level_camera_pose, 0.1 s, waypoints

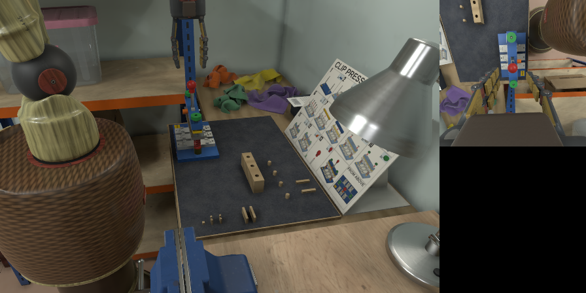R -87 297 909, 0 100 0, -98 0 -19, 60. Camera 551, 0 55 84, 100 0 0
R478574477500600500402500481060

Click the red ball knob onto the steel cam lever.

done
